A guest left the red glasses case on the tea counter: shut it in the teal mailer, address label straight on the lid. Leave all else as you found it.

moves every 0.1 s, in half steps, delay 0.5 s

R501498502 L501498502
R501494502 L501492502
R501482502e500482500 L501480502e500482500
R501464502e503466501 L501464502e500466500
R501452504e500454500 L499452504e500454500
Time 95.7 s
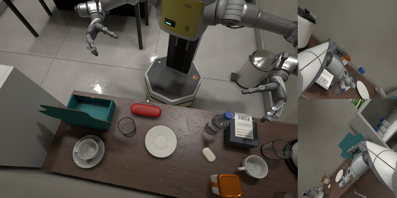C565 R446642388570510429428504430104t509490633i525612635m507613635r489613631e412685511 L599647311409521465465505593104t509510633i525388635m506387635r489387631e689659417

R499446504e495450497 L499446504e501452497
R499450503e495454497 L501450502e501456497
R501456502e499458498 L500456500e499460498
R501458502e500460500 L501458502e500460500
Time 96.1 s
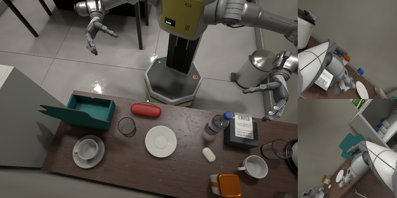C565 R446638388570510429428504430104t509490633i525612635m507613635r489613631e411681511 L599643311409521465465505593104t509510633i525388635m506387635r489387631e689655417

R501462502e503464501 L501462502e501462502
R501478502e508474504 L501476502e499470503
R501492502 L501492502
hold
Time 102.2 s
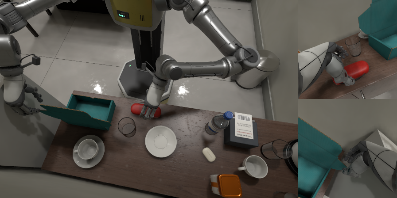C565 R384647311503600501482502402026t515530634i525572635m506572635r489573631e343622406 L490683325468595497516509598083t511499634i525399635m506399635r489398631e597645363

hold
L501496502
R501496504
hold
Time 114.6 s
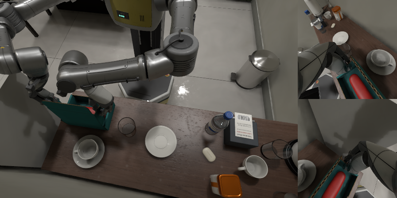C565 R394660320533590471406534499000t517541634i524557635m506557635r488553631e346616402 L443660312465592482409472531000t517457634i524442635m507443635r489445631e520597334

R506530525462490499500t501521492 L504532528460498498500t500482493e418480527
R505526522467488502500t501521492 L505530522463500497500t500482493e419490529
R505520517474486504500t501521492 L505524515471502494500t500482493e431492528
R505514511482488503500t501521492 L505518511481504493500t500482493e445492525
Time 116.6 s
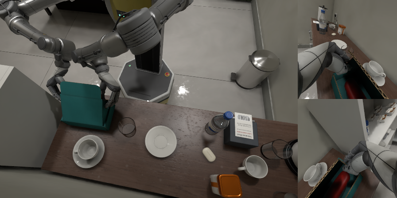C565 R395672332539557428408522468008t516536635i524561636m506560635r488556631e332630427 L445672323469562428408499539000t517457634i525442635m507443634r489445631e491586345

R507460537502500499500t499494500i500507500m500508500r500508500 Lt499481493
R509446548508500498500 Lt499481492e493498504
R509438550515502495500 L501502502499500498500t499481492e486494509
R508424554531504492500 L501502502499498496500t499482492e481492512
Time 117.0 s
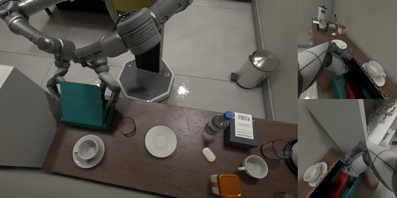C565 R396672332539557428408522468016t516534634i524567635m506566635r488566631e332629427 L445672323469562428408499539000t517457634i525442635m507443634r489445631e491586345

R512412551545504490500 L501500502499496496500t499482493e481494512
R527414525553504488500 L501500502501494496500t499482493e484500509
R546424492556504485500 L501500502500494494500t499482493
R561438462558504484500 L502500499498494494500t499482493e482502510
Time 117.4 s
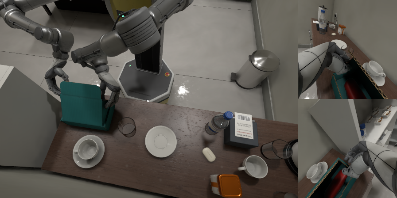C565 R397662341539561431408525470029t515528634i524574635m506573635r488574631e330621430 L445672323469562427408500539000t517457634i525442635m507443634r489445631e490585346

R569448445558504486500e578452379 L502500499498494494500t498482493
R569458445553504488500e581436397 L500500500500496494500t498482493e479496513
R562466451543504489500e576440420 L503500501501496496500t498482493
R553484461529502491500e563460441 L501500502499498498500t498482493e488498508
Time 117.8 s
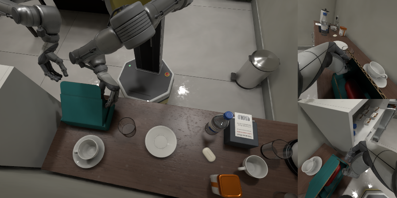C565 R402646348543578454410542486030t515528634i524574635m506573635r488574631e334608420 L445672324475562426406503535000t517457634i525442635m507443634r489445631e486584348

R545502469517502495500e550474457 Lt498482493
R527506485508502498500 Lt498482493
L503498501t498482493i498511495
Lt498482493
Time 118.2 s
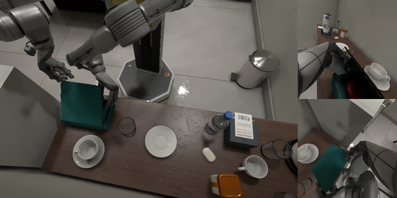C565 R416637337550585486415552508030t515528634i524574635m506573635r488574631e351597398 L445672323480563425405507531000t517457634i525442635m507443634r489445631e483583351

Lt498482493
Lt498482493
R504498501 Lt498482493
R506498500 Lt498482493
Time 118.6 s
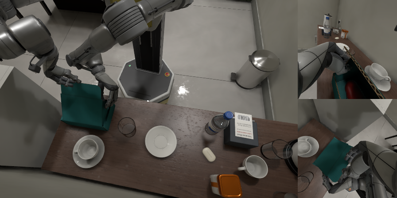C565 R422638333552585493416553514030t515528634i524574635m506573635r488574631e357593393 L445672323480563425405508531000t517457634i525442635m507443635r489445631e482583351

L505500503t498482493
Lt498482493
Lt498482493
L504498501t498482493
Lt498482493
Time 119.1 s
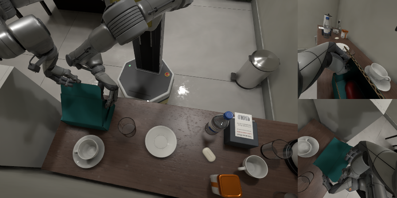C565 R422637333553585492416553513030t515528634i524574635m506573635r488574631e357593393 L445672323480563425405508531000t517457634i525442635m507443635r489445631e482583351

R503504501 Lt497482493
R503516503 Lt497482493
R503522503498502501500 Lt497482493
R501522504 Lt497482493
R502520506498502501500 Lt497482493
R502516508 Lt497482493
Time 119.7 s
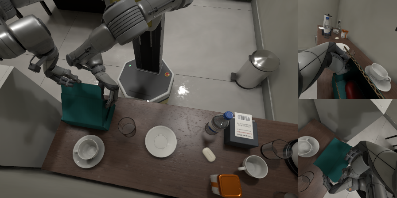C565 R422638333553585492416553513030t515528634i524574635m506573635r488574631e357593393 L445672323480563425405508531000t517457634i525442635m507443635r489445631e482583351

R502510508 Lt498491497i499505498m500502499
Lt500501500i500501500m500501500r500501500
Rm501501501 Li500499500m500499500r500499500
hold
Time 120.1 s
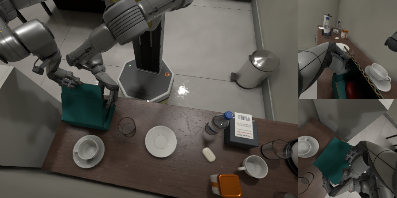C565 R422642334552585491416553514030t515528634i524574635m506573635r488574631e356596393 L445672323480563425405508531000t517457634i525442635m507443635r489445631e482583351

Rm501502501 Lt500500499i500499500m500498500r500498500
Lt500501500i500499500m500498500r500498500
Lt499505500i500495500m500495500r500494500
Lt499506500i500493500m500494500r500491500
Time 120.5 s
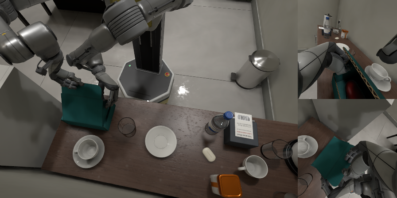C565 R422644335552585490416553514029t515528634i524574635m506573635r488574631e356596393 L445672323480563425405508531000t517458634i525441635m507443635r489445631e482583351

Lt499504500i500495500m500494500
Rm499501500
L505488511t500502500i500498500m500496500r500496500
L510470531t499506500i500494500m500494500r500493500
Rm499502501 L520460536504502507500
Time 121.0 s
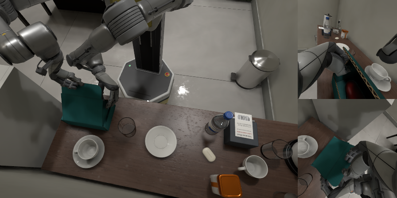C565 R422644334552585490416553514030t515528634i524574635m507573635r488574631e356596393 L445672323480563425405508531009t516463634i525436635m507438635r489439631e482583351

L532464528513508515500
Rm500502501r501501501 L545474509523514526500
L553484494530518535500
R507506510492500502500 L550488478537520539500
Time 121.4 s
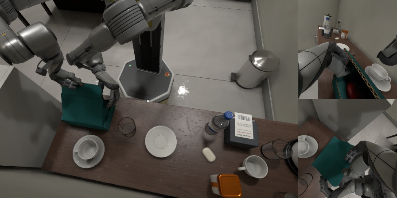C565 R422645334552585490416553514030t515528634i524574635m506573635r488574631e356596393 L446669326480563425405508531018t516466634i525432635m507432635r489432631e482580352

R508520527477500507500r501500500 L537488463543520537500
R512536545462500512500 L514482443546518532500
R513552555455502516500 L489476418550518526500
R511566555453504517500 L465476400551516522500
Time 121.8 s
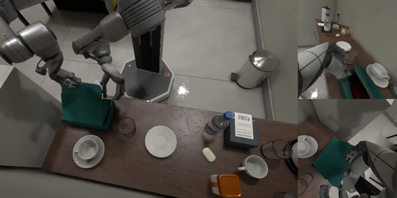C565 R422644335552585490416553514030t515528634i524574635m506574636r488575632e356596393 L453664329462568437409485540026t515470634i525428635m507429635r489428631e503571346

R510576551451504517500 L445482396548514521500
R510574545453504517500 L421496416543512516500e472570471
R509568535457504516500 L399512445530506509500
R506548525468504510500 L385522467521502502500
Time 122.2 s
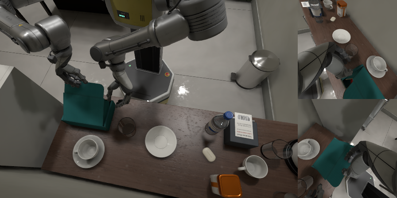C565 R423652342545584468412547501030t515528634i524574635m507574635r489574632e351597398 L455661319438572469422451540026t515471634i525428635m507429635r489428631e539572341

R502520514 L380526479516500499500
L383528482515500500500
L386528483515500500500
Rm499501500r500499499 L402532487512500498500
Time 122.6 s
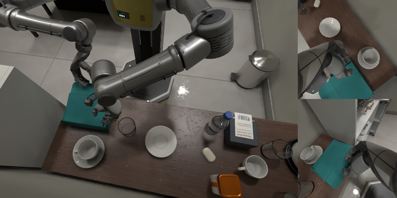C565 R425667350534572439407534489030t515528634i524574635m507574636r489575632e353605395 L439660302430571496431433527026t515471634i525428635m507429635r489428631e535585336

L425536494508500500500
L449542499504498501500
L467548502
L476552505500500500500
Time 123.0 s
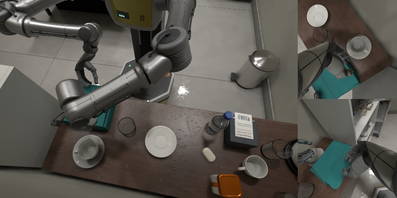C565 R425670351532568434406532488030t515528634i524574635m507574636r489575632e355608392 L415666297431572506430431518026t515470634i525428635m507429635r489428631e508598336

L483550505
Rr500499500 L489536505
L497516505
hold
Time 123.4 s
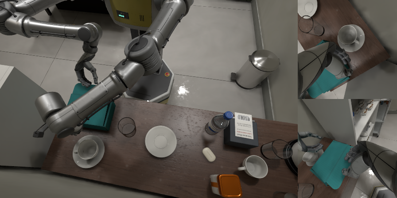C565 R425670351532568434406532488030t515528634i524574635m506574635r489574631e355608392 L402675295431572509429431515026t515471634i525428635m507429635r489428631e491609341

Rm500501501
hold
hold
R503532503481500506500e519528481 L506500506500498500500
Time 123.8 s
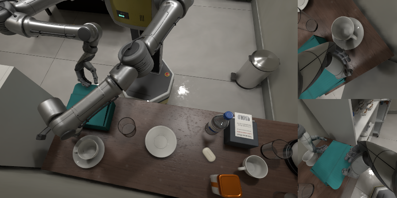C565 R425670351532568434406532488030t515528634i524574635m506574635r489574631e355607393 L399683296431572510429431515026t515471634i525428635m507429635r489428631e486615343

R504560507463500509500m500501500e542540460 L510502512
R506560506461502508500 L509502508501498502500
R506544500465504509500e556534457 L506500505
R505536494473504506500e556514459
R503526489479504507500r500502501e550504466 L502500506500500500500
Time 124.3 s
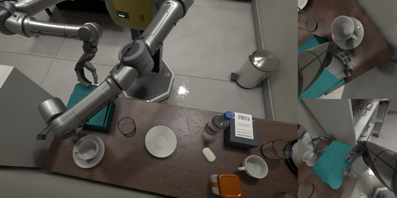C565 R425670351531567433406531488030t515528634i524574635m506573636r489574631e356609391 L399683296431572509429431515026t515471634i525428635m507429635r489428631e487615343

R503502489487504504500m500504502e538484474
R504474492m500505503r501503501e530454482 Lr499500501
R502456493496500501500m500506503r502504501e524432488 L502500508
R503448489e519422494 Lr498500501
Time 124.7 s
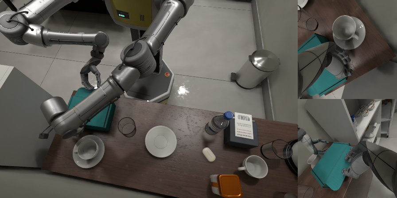C565 R425681351526549417404520482029t515528634i524574635m507572634r488572631e367616382 L400683297431572509429431514026t515471634i525428635m507429635r489428631e488614342

R500446481500498500500e514416504
R501452475501500497500m500507502r502505502e507414508
R499460471504502492500e507420515 Lr497500499
R496470468507506487500r502505502e498430520
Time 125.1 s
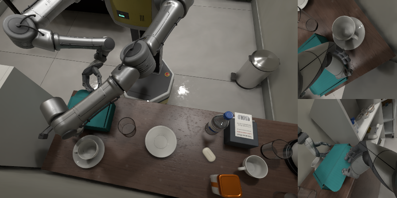C565 R425680350523543413403517482029t515528634i524574635m507571635r488572631e375609378 L400683296431572509429431515026t515471634i525428635m507429635r490428631e488615342

R494478466511512480500r502504501e479454527
R494484466511520469500m499506503 Lr498500500
R496494472515530455500m498506503r502501499
R499500477519536446500r502498499e437530532
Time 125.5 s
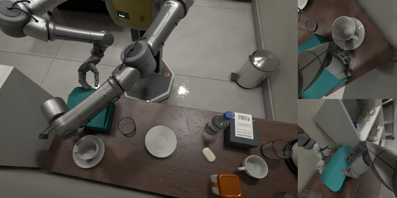C565 R425670348524544413403519483029t515528634i524574635m507572635r488573631e378591379 L400683296431572510430431516026t515471634i525428635m507429635r490427632e489614342

R500500481517534453500r502496498e448534527
R500498485513528462500r500496499e465522521
R500498487511524467500i501501501m500502501r499497499
R500496485511524467500
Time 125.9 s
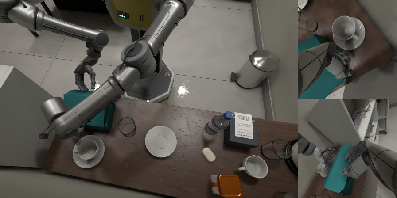C565 R423666341521547414407537497030t515528634i524574635m507574635r488579633e371586385 L400683297431572509430431515026t515471634i525428635m507429635r488428631e489614342

R500496485511524467500i501502502m501497499r499499500 Lr500500501
R498496486511524469500i501504501m501496498
R496496487511526469500i501505501m501496498 Lr500501500
R496498487512528465500
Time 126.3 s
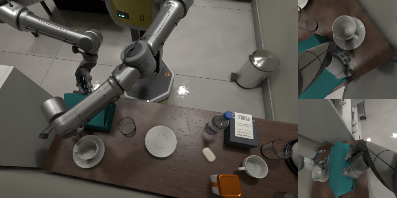C565 R423666338516551415426563524031t515528634i524572634m506578637r490576631e362590389 L400683297431572509429431515026t515471634i525428635m507429635r488428631e489614342

R493500485516534457500i501506501
R491504486521540452500i501505502
R491512490522538456500i501505501
R492520496516530464500i500503501
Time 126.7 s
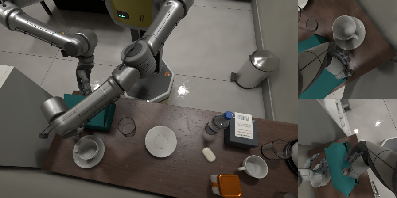C565 R422665336512555418449574543029t515528634i525570635m506576636r489574631e357594393 L400683297431572509429431515026t515471634i525428635m507429635r488427632e489614342

R496522501509520476500i500501500
R500522506502510487500i500499500 Lr501500500
R502522508500504494500i500498500 Lr501500500
R504518507501500497500i500497500
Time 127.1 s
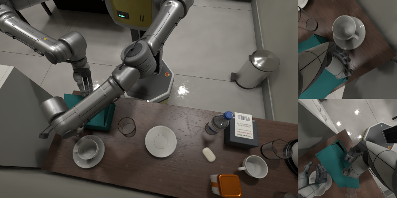C565 R420666334508563423487577562031t515528634i525576636m507574635r489574631e351601397 L400683297431572509429431515026t515471634i525428635m507429635r488428631e489614342

R503510503 Lr499500500
Ri499497499
R503500501500500500500i499496499
Lr499500500
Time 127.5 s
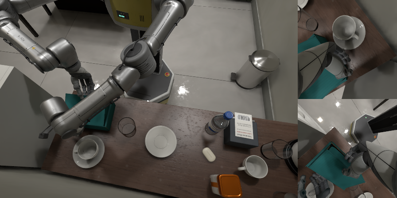C565 R419671335509567426507573568032t515528634i525577636m507574635r489574631e348606400 L400683297431572509429431515026t515471634i525428635m507429635r489428631e489614342

R504500501502500499500i499496499
R504504505514496498500
R502510508526494496500t500502500i500496499
R505516509534496496500i500499500
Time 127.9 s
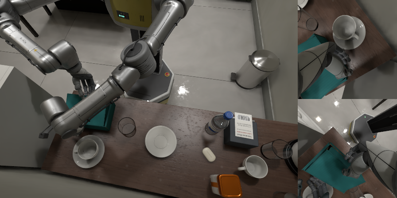C565 R419673336509568427507573568032t515527634i525576636m507574635r489574631e348607400 L400683297431572509429431514026t515471634i525428635m507429635r489428631e489614342

R505520509538500494500i501501500 L503498501
R504520507536500495500 L503490495
R504520505530500497500t500503500 L503480491
R503520503520500498500i500501500 L508462493
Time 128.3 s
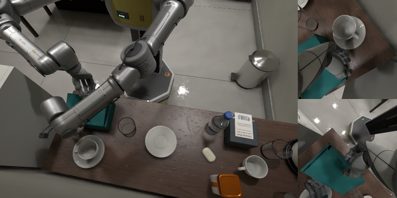C565 R419675337512574434507565575031t515526634i524572635m507574635r489574631e349608399 L400683297431572509429431514026t515471634i525428635m507429635r488428631e489614342

R503518503512500498500 L518444498
R503516503506500500500 L535424506499494503500
R503514503 L554416512497488503500
R503508503t501504499 L579434526495478506500
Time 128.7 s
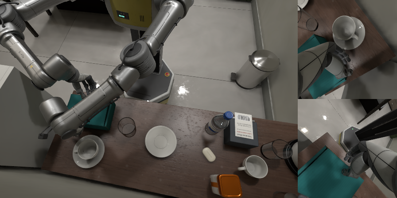C565 R420680339515588456509544590031t515526634i525573635m507574635r489574631e353613394 L400682296431572509429431514026t515471634i525428635m507429635r488428631e488614343

R503502501500498500500t501506499m500498500r500499500 L599460542495470510500e626430475
R503482501499488504500t501508499i500496500m500495500r500495500 L612478551493464513500e634436486
R501458502495476510500t501507500m500495500 L615484552493462513500e625444499
R496454499490462514500t501504500i500496500m500495500r500495500 L618488549495462510500
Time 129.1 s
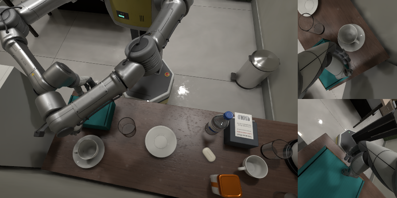C565 R420683339516591461509538592032t514526635i525574635m507574635r489574631e354615393 L406667296430571504430430512026t515471634i525428635m507429635r488428631e499602338

R487468500488452516500t500503500i500496500m500495500r500495500 L619492545495466510500
R483480499487446519500t501504500i500496500m500495500r500495500e509462495 L618498537494470508500
R480486498486444521500i500496500m500495500r500495500 L620504530496472508500
R480488498486444521500t501504500i500496500m500495500r500495500 L621504525498474507500
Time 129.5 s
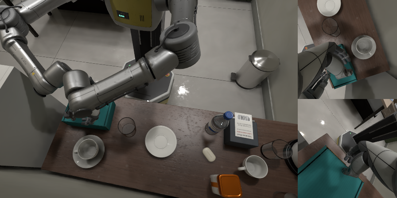C565 R420679339516590460499541591022t516532634i525571635m507570635r489571631e355612392 L428661304426564481435424499026t515471634i525428635m507429635r488428631e528587335

R480488498486444521500t501504500i500496500m500495500r500495500 L620506523497476505500
R480486498486444521500t501504500i500496500m500494500r500495500 L620508521497478505500e596492539
R480486498486444521500t501504500i500496500m500494500r500495500 L620508521495478506500
R480488498484444522500t501504500i500496500r500495500 L620508521495476506500
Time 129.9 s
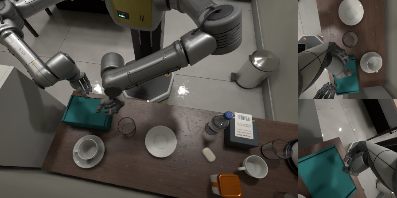C565 R416674339521589458459546579013t516536634i525566635m507564635r489565631e356604392 L454660311428557460443419488026t515471634i525428635m507429635r488428631e552579340

R480490498484444524500t501504500i500495500 L619508519495476506500
R482488495486444523500t501504500i500495500 L619508519497476505500
R484490495486444523500t500501500i500499500m500499500 L617506520497478505500e593512576
R486492494487446525500t501507497i499496498m500497498 L615506521495478506500e587512584
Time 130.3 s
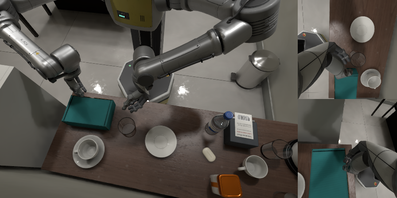C565 R412672337525588459424544548002t517541634i525561635m507557636r489559632e355598394 L480661315433552447450415481026t515471634i525428635m507429635r488428631e574577349

R486494494487446527500t501515494i498493496m499495497 L616506523495476506500e585518593
R487496492487446527500t502519492i498490496m499494497 L615506521495476506500e579524599
R489496491487446527500t501511496i499494498m499497499 L615506521495476506500
R488496489487446527500t500501500i499499500m501500500 L615504519495478506500
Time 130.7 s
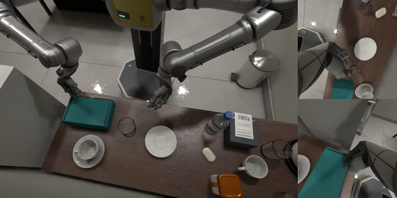C565 R408670336528588460406532506000t517544634i525557636m507555636r489555631e352593399 L507663318441547434458412476026t515471634i525428635m507429635r488428631e597579365

R488498489488446529500t500499500i499499500m501500500 L615504519495478506500
R489500491486448529500e489488520 L615506521495476506500
R491500490486448529500t500501499 L615506521494476506500
R490500488488446529500m499500500 L615504519494478506500e520524613
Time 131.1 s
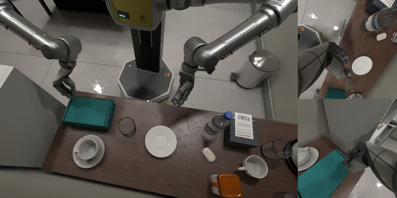C565 R406669334525590464407511464000t518548633i525557635m506553635r489555631e349590403 L533664322451541423467410473026t515471634i525428635m507429635r488428631e615584388

R490500488488446529500 L615504519495478506500e511522603
R488500489486448528500t500502500 L615504519496476508500e504516593
R488500489486448528500t500503500i500498499 L615506519496476508500e498510580
R489500491487448527500t500503500 L606514511495478506500e495496552
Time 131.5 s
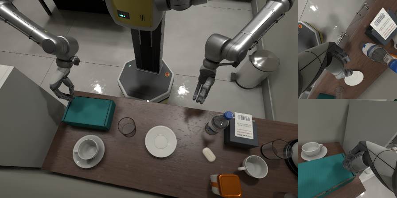C565 R404669331519591464429488430000t518545633i525557635m507554635r489555631e346587408 L559665326463536414477407471026t515471634i525428635m507429635r488428631e624589415

R491500492489452526500 L595524502494478506500e495484516
R491500492491462519500e488502521 L580538488495478506500e497478478
R494498494494472514500e485514519 L564550476495480504500e500478446
R495500497496484508500 L546550473497484503500
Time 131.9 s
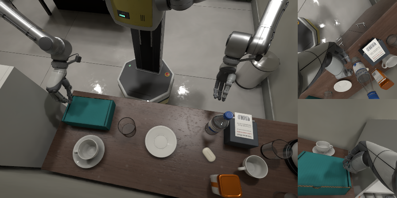C565 R401669328514592462467468411000t518545634i525557635m506554635r489555631e343585414 L585666329476531408487405471026t515471634i525428635m507429635r488428631e626593437

L531540480497488503500
L518522490499492503500
L506506498
hold
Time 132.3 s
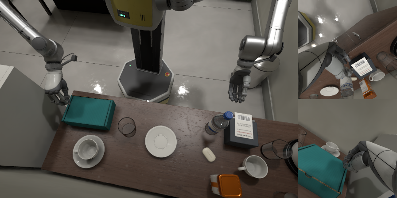C565 R400670326510591460501460408000t518546634i525557635m506554635r489555631e340586418 L603675326489527404495404473026t515471634i525428635m507429635r488428631e625589435

hold
hold
hold
R497498503 L499496503
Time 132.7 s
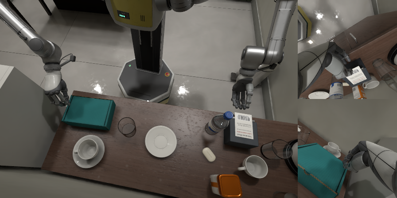C565 R400670326510591460504460409000t518546634i525557635m506554635r489555631e339586419 L608681323495526403499403474026t515471634i525428635m507429635r488428631e625589428

R495498504 L496496501
hold
hold
hold
L490500488
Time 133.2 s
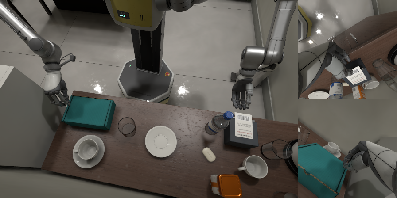C565 R400670326510591460503460409000t518546634i525557635m506554635r489555631e339586419 L608681323495526404499403474026t515471634i525428635m507429635r488428631e625589428

L483502472
L484500467
R498500501 L487500473t500499500i500501500r500502500
L491498478t501496500i500504500m500504500r500505500
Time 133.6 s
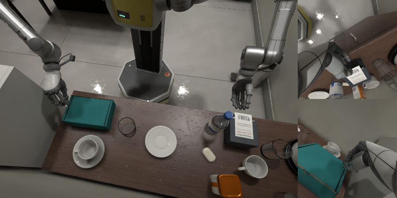C565 R399670326510591460503460409000t518546634i525557635m506554635r489555631e339586419 L608681323495526404499403474026t515471634i525428635m507429635r488428631e625589428

L493496479
L496496487t501496500i500504500r500505500
Lt500497500i500504500m500504500r500505500
Lt500497500i500504500r500505500
